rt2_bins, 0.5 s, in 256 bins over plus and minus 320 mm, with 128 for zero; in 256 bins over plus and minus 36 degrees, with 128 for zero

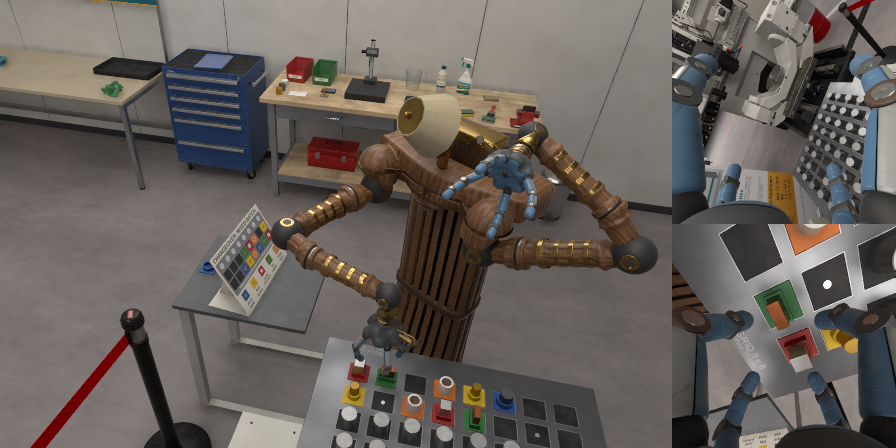R 471 178 1010, 0 -1 -100, 82 -57 0, 107, tips 0 -63 179, 63 0 179, 0 63 179, -63 0 179. L 336 340 1656, 95 16 -28, 10 -97 -22, 195, tips 0 110 179, 110 0 179, 0 -110 179, -110 0 179. Base. Camera 1315 805 2346, -56 -57 -61, -73 68 3

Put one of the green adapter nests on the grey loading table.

0 122 140 119 128 128 128 116 128 128 128 128 128 128 128 128 128 128 128 128 128 128 128 128 128 128 0 128 128 128 128 128 128 128 128 128 128 128 128 128 128 128
